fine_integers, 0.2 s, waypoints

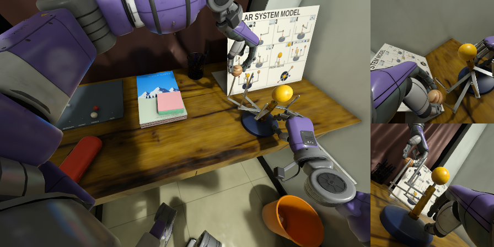R 571 -113 46, 68 30 -67, 61 27 74, 15, tips 15 32 125, 21 61 126, 4 62 126, -12 62 122. L 625 84 168, -1 -4 -100, -73 68 -2, 29, tips 15 -24 124, 23 -68 125, 6 -68 125, -10 -42 56. Base. Head 30 55. Camera 182 36 417, 50 29 -82, 50 -87 0
57099,-11323,4636,13746,21211,9415,1453,1536,3185,12464,2097,6127,12577,406,6150,12575,-1245,6233,12180,62481,8420,16815,12409,-28583,575,2920,1508,-2378,12419,2332,-6800,12503,615,-6797,12541,-1000,-4236,5599,0,0,0,5237,9590

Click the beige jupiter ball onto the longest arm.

57193,-11261,3901,13743,21206,9419,1484,1528,3197,12463,2095,6124,12577,408,6096,12529,-1248,6257,12185,62459,8418,16358,12407,-28579,553,1453,1569,-3795,12112,2265,-6203,12390,605,-6122,12327,-998,-4239,5592,3,-5,1,5232,9591
